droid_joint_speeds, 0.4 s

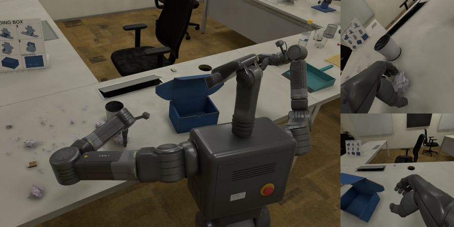R joints 63 43 3 86 73 -99 27, 561 -350 261, 0 64 -76, 100 0 0, 37, tips 15 21 124, 21 73 125, 4 72 125, -12 73 122, -28 75 109. L joints 69 67 -70 119 42 -71 66, 502 302 21, 0 0 -100, -99 -17 0, 77, tips 15 -1 125, 21 -92 126, 4 -93 126, -12 -93 122, -28 -89 109. Torso joints 179. Base. Camera -514 435 963, 74 -27 -61, -29 -95 6

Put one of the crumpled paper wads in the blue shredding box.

[0.00, 0.00, 0.00, 0.00, 0.00, 0.00, 0.00, 0.62, 0.000, 0.000, 0.000, 0.000, 0.000, 0.000, 0.000, 0.000, 0.000, 0.000, 0.000, 0.000, 0.000, 0.000, 0.000, -0.02, -0.01, -0.01, -0.01, -0.03, 0.02, 0.01, 0.55, 0.000, -0.032, 0.000, 0.000, 0.037, 0.000, 0.000, 0.037, 0.000, 0.000, 0.038, 0.000, 0.001, 0.035, 0.000, 0.000, 0.000, 0.000, 0.000]
